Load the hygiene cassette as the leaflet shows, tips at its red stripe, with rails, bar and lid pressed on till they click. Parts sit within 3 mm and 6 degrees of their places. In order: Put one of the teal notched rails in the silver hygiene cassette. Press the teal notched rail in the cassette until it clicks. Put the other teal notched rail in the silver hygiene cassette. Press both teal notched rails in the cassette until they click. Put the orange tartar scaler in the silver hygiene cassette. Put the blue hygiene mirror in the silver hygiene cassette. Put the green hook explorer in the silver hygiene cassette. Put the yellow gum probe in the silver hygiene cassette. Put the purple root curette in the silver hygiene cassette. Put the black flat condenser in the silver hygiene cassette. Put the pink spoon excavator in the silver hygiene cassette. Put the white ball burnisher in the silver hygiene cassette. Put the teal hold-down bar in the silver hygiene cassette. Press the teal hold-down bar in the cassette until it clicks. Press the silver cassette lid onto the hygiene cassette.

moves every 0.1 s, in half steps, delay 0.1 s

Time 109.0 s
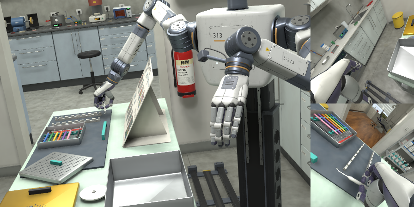C518 R422654720500600500400500490000t518535606i519554608m507544567r490541560l478540554e497541728 L533602483500600500551500586096t515512623i521394624m504394625r487393622l472396602e618595512

R492480477500470500500
R488492475500464500500
R488498475500462500500
R488500475499462498500
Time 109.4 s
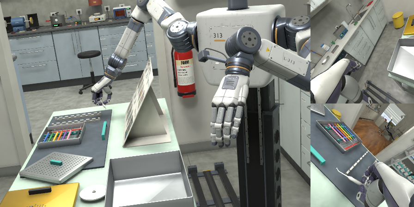C518 R421647716500600500403500474000t518535606i519554608m507544567r490541560l478540554e490533723 L533602483500600500551500586096t515512623i521394624m504394625r487393622l472396602e618595512

R489500472499462498500
R489502472500462500500
R489500472498462501500
R488500475498462501500
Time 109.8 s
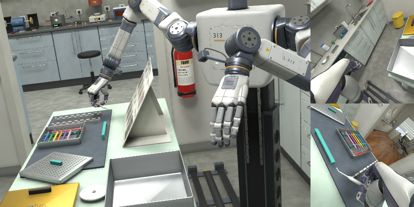C518 R418647710500600501417501445000t518535606i519554608m507544567r490541560l478540554e482532718 L533602483500600500551500586096t515512623i521394624m504394625r487393622l472396602e618595512

R490500474500462500500
R490500474500464500500
R489500472500464500500
R489500472500462500500
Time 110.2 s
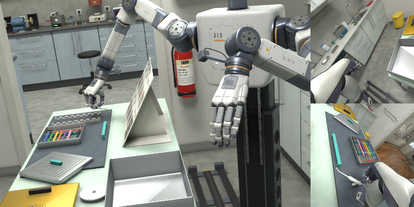C518 R416647704500600500435500424000t518535606i519554608m507544567r490541560l478540554e475533715 L533602483500600500551500586096t515512623i521394624m504394625r487393622l472396602e618595512

R487500473500462500500
R488500475499462498500
R488500475499462498500
R489500472498462501500
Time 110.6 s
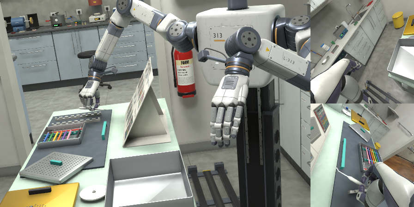C518 R413647699500600500459500409000t518535606i519554608m507544567r490541560l478540554e469536711 L533602483500600500551500586096t515512623i521394624m504394625r487393622l472396602e618595512

R489500472498462501500
R490500474500462500500
R488500475500464500500
R487500473500462500500
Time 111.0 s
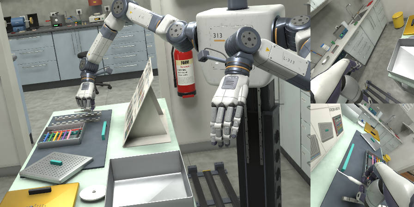C518 R411647693500600500486500401000t518535606i519554608m507544567r490541560l478540554e463539708 L533602483500600500551500586096t515512623i521394624m504394625r487393622l472396602e618595512

R489500472500462500500
R489502472500462500500
R489500472500462500500
R487500473500464500500
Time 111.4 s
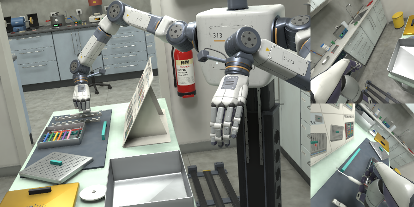C518 R409647687500600500514500401000t518535606i519554608m507544567r490541560l478540554e458543704 L533602483500600500551500586096t515512623i521394624m504394625r487393622l472396602e618595512

R487500473500464500500
R490500474500462500500
R489500472500462500500
R489500472500462500500
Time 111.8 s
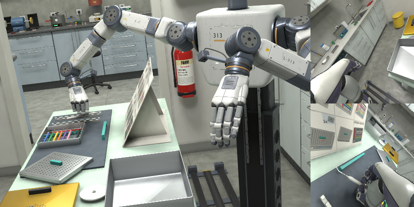C518 R406647681500600500541500409000t518535606i519554608m507544567r490541560l478540554e454548701 L533602483500600500551500586096t515512623i521394624m504394625r487393622l472396602e618595512

R489500472502462499500
R488500475502462499500
R489500472500462500500
R489500472500462500500
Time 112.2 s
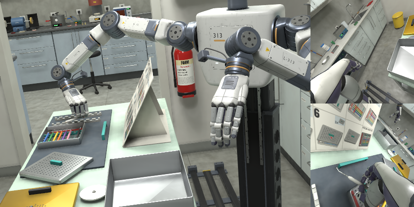C518 R404647675500600500565500424000t518535606i519554608m507544567r490541560l478540554e450554698 L533602483500600500551500586096t515512623i521394624m504394625r487393622l472396602e618595512

R489500472500464500500
R488500475500464500500
R489500472500462500500
R489502472500462500500
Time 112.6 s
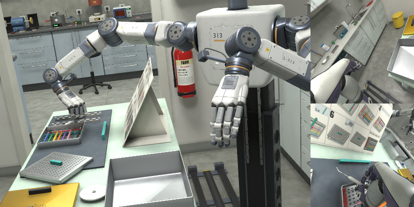C518 R401647670500600500583500444000t518535606i519554608m507544567r490541560l478540554e447561694 L533602483500600500551500586096t515512623i521394624m504394625r487393622l472396602e618595512

R489502472500462500500
R489500472502462499500
R489500472502462499500
R489506472500462500500
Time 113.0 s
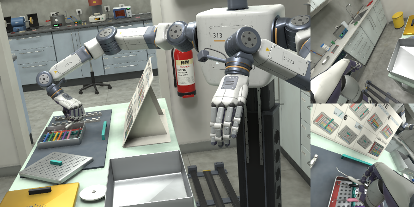C518 R399647665500600500594500466000t518535606i519554608m507544567r490541560l478540554e444569689 L533602483500600500551500586096t515512623i521394624m504394625r487393622l472396602e618595512

R488514475500464500500
R493524479500470500500
R494528485500480500500
R498520492500490500500
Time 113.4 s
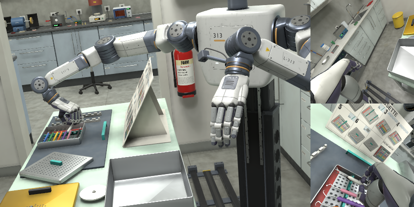C518 R397650659500600500600500495000t518535606i519554608m507544567r490541560l478540554e442577683 L533602483500600500551500586096t515512623i521394624m504394625r487393622l472396602e618595512

hold
R501500502
R501498502501500502500
hold
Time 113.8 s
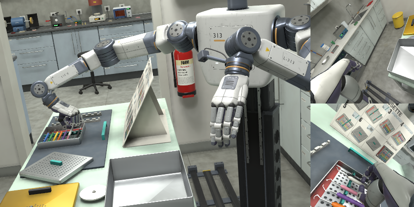C518 R396653657501600500600499499000t518535606i519554608m507544567r490541560l478540554e441579681 L533602483500600500551500586096t515512623i521394624m504394625r487393622l472396602e618595512

R500500500
R498504501
R500516500
R501528502
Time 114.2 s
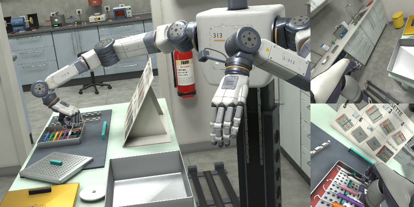C518 R396653658500600500600500499000t518535606i519554608m507544567r490541560l478540554e441579681 L533602483500600500551500586096t515512623i521394624m504394625r487393622l472396602e618595512

R501530502
R500524500497498499500
R500512500
R502506499500500500500
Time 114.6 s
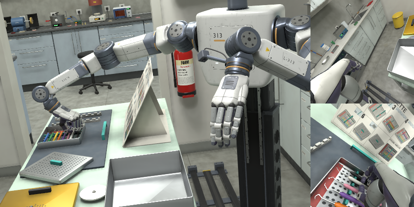C518 R396658658500600500600500500000t518535606i519554608m507544567r490541560l478540554e441582679 L533602483500600500551500586096t515512623i521394624m504394625r487393622l472396602e618595512

Rt501502499i500498499m500500501
Rt501503499
R500504500t501504498i500497499m500500499
R502502499501494502500r500501499l500500499
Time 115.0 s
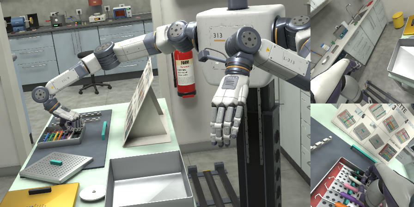C518 R397658658501600500600499500000t518534606i519554607m507544568r490541560l478540554e441582679 L533602483500600500551500586096t515512623i521394624m504394625r487393622l472396602e618595512

R502500499501492502500m500501498r500501498l500501499
R502498499500494500500m500501498l500501498
hold
Rt500504498
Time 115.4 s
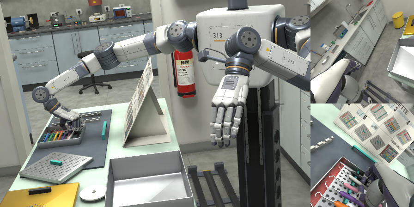C518 R397658658501600500600499504000t519534606i519553608m507545566r490542558l478541553e441582679 L533602483500600500551500586096t515512623i521394624m504394625r487393622l472396602e618595512

Rt500503499i500499499m500499500l501500501
R500500500501498502500m500499502r500500501l501499501
R500496500505492502500l501499502
R500492500507486501500r500499502
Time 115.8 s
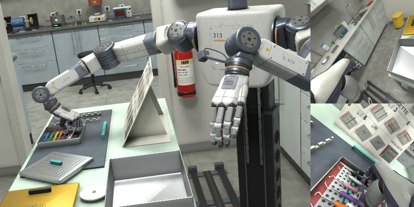C518 R397658658500600500600500504000t519534606i519554608m507544566r490542558l478541553e441582679 L533602483500600500551500586096t515512623i521394624m504394625r487393622l472396602e618595512

R500494500505490502500
R500498500503496501500
hold
hold
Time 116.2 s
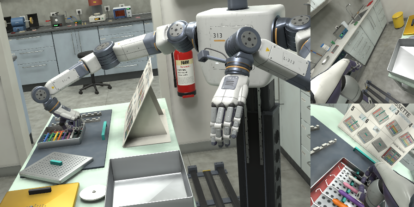C518 R397657658500600504599500511000t518535606i519554608m507544567r490541560l479540554e441582679 L533602483500600500551500586096t515512623i521394624m504394625r487393622l472396602e618595512

R500504500
R500508500
Re497496495
hold
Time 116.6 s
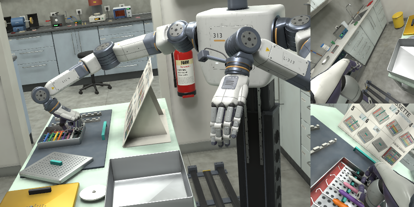C518 R397657658500600504599500511000t518535606i519554608m507544567r490541560l479540555e441582678 L533602483500600500551500586096t515512623i521394624m504394625r487393622l472396602e618595512

hold
hold
Rt499502499m500500501
Rt500501500i500499500
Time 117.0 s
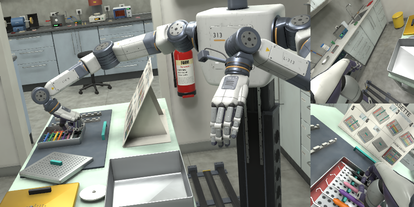C518 R397658658500600504599500511000t518535606i519554608m507544567r490541560l479540555e441581678 L533602483500600500551500586096t515512623i521394624m504394625r487393622l472396602e618594512

Rt500499500i500501500m500500499
Rt501496500i500503500m500500499
Rt500495500i499505500
hold
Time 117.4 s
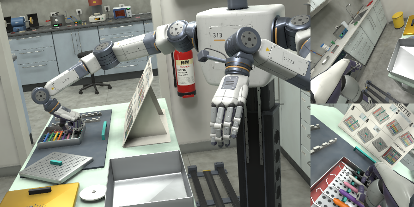C518 R397658658500600504599500511002t519533606i519555608m507544567r490541560l479540555e441581678 L533602483500600500551500586096t515512623i521394624m504394625r487393622l472396602e618594512

Rt500501500i499505501
Rt500502500i499505501
Ri499505501
Ri499505501
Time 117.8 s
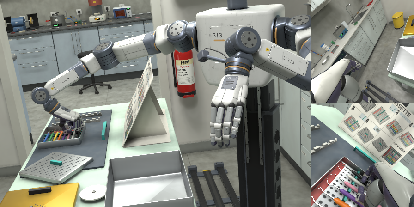C518 R396658658500600504599500511003t518532606i519557607m507544567r490541560l479540555e441581678 L533602483500600500551500586096t515512623i521394624m504394625r487393622l472396602e618594512

Ri499505502
Ri499505502
Ri499505502
R503498498i499505502
R503484498i499505502
R503468501
R501458502i499503501m500500501
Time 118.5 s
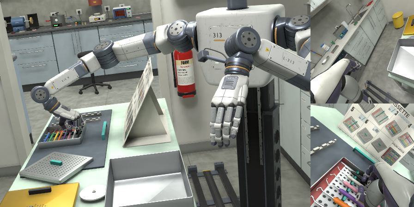C518 R397656658500600504599500511006t518532606i518563609m507544567r490541560l479540555e441581678 L533602483500600500551500586096t515512623i521394624m504394625r487393622l472396602e618594512

R500458500i500500499m500500504r500500502l500500502
R500472500t499500500i500498499m500500505r500499503l500500503
Rm500500505r500498503
Rm500500504r500499503
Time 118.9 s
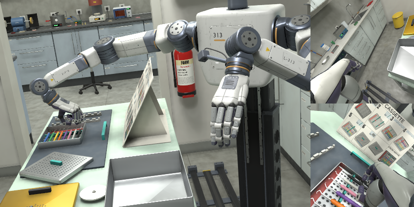C518 R397649658500600504599500511006t518532606i518563609m507543571r490540563l478540557e441577681 L533602483500600500551500586096t515512623i521394624m504394625r487393622l472396602e618594512

Ri500499499l500500502
hold
Rt500497504i499504505r500500501
Rt500485514i497518515l501499501
Rt500470518i496534517
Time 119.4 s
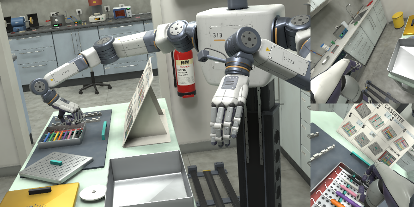C518 R397649658500600504599500511006t517532607i518562609m507543574r490540565l478540559e441577681 L533602483500600500551500586096t515512623i521394624m504394625r487393622l472396602e618594512

Rt499462512i499534510
Rt500472504i501525500r500501501
Rt498484499
Rt498494498
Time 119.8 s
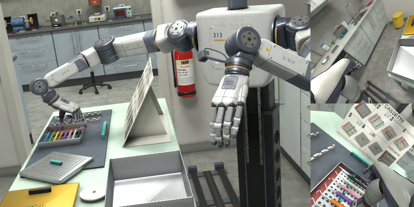C518 R397649658500600504599500511058t517498625i514598626m507543574r490540566l479539560e441577681 L533602483500600500551500586096t515512623i521394624m504394625r487393622l472396602e618594512

Rt498497499
hold
hold
hold
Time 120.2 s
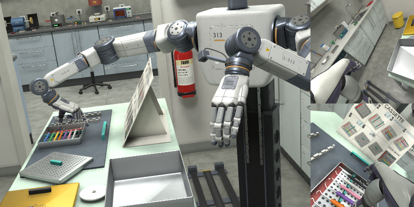C518 R397649658500600504599500511072t515488623i515605623m507543574r490540566l479539560e441577681 L533602483500600500551500586096t515512623i521394624m504394625r487393622l472396602e618594512

hold
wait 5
R518498504495500498500t500510501i500483502
R543496508487502498500t500511501i500481502
R572492515479504500500t500514501i500484501
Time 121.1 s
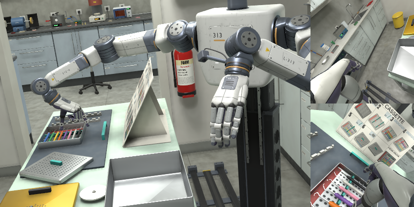C518 R398649658500600503599500511068t515490624i515602624m507543574r490540566l479539560e442576683 L533602483500600500551500586096t515512623i521394624m504394625r487393622l472396602e618594512

R592490517474504498500t500512500i500488500
R604490518470506496500t500513500i500488500
R599492518470506496500t500513500i500488500e544418551
R577502514477506497500t500512500i500488500e537444537
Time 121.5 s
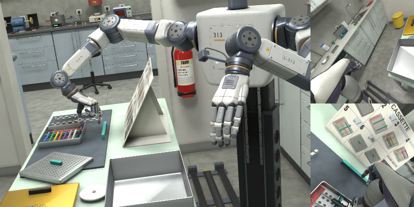C518 R416647661501599486600501508040t515507624i515581625m507543574r490540566l479539560e449557696 L533602483500600500551500586096t515512623i521394624m504394625r487393622l472396602e618594512

R548510508485504497500t500511500i500488500
R525510504492502498500t500509500i500490500
Rt500509500i500495500
Rt500510500i500497500
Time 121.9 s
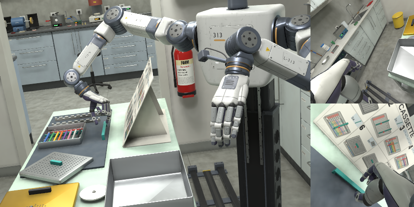C518 R428648662501597474600500505018t515522624i516565626m507543574r490540566l479539560e454549702 L533602483500600500551500586096t515512623i521394624m504394625r487393622l472396602e618594512

Rt501506499i501491498r500500499l500500499
Rt500504500i500499500l499500500
Rt501507498i501493498m500500499l500500499
Rt499501500i499504501m499500500l500500501
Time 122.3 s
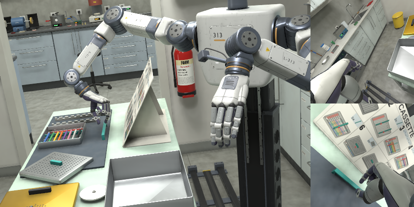C518 R428648662501597474600500505007t516529624i516559625m507543574r490540566l479539559e454549702 L533602483500600500551500586096t515512623i521394624m504394625r487393622l472396602e618594512

Rl501500500
Rt499498501m500500501r500500501
hold
hold
hold
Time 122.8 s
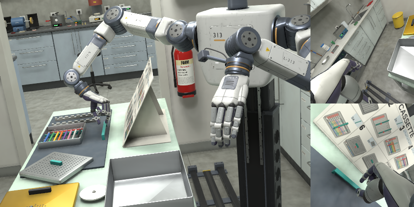C518 R428648662502597474600500505008t515530624i515563625m506544574r490540566l479539559e454549702 L533602483500600500551500586096t515512623i521394624m504394625r487393622l472396602e618594512

R498516501
R498530501500498500500
R498536501
R498530501
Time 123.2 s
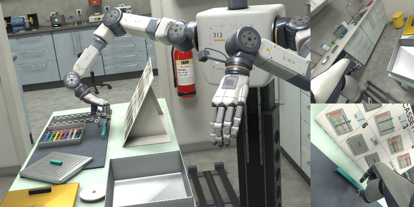C518 R428652662502597474600500506008t515530624i515563625m507544574r490540566l479539559e453551701 L533602483500600500551500586096t515512623i521394624m504394625r487393622l472396602e618594512

R500518500
hold
hold
Rt500505500i500495500
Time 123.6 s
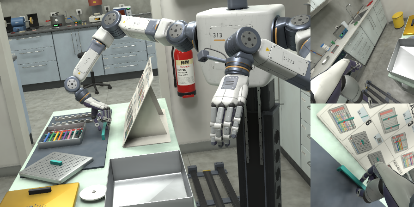C518 R428655662502597474600500506008t515530624i515563626m507544574r490540566l479539559e452553700 L533602483500600500551500586096t515512623i521394624m504394625r487393622l472396602e618594512

hold
Rt500505500i501494500
Rt500505500i500496500
Rt501503499i501495499m500500499r500500499
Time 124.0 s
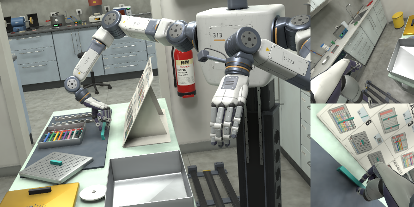C518 R428655663502597474600500506002t515534625i516559626m507544574r490540566l479539559e452553700 L533602483500600500551500586096t515512623i521394624m504394625r487393622l472396602e618594512

Rt501507498i502491497m500500497r500500497l500500498
Rt501508497i502490496
Rt501511497i502490497m500500497r500500497l501500497
Rm500500497r500500497
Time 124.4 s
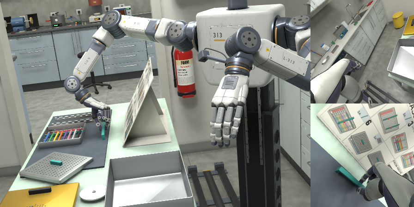C518 R428655662502597474600500506001t515535625i516557626m507544572r490540564l479539558e452553700 L533602483500600500551500586096t515512623i521394624m504394625r487393622l472396602e618594512

Rt501510497i501490497m500500497r500500497l501501498
Rm500500497r500500497l500500498
Rm500500497l501499499
hold
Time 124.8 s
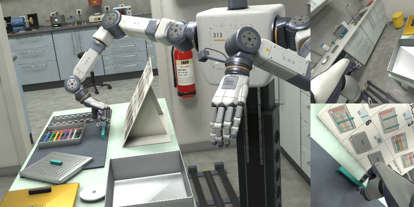C518 R428655662502597474600500506000t515536624i516558626m507544569r490540561l479540555e452553700 L533602483500600500551500586096t515512623i521394624m504394625r487393622l472396602e618594512

hold
hold
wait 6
R500480500
R500460500
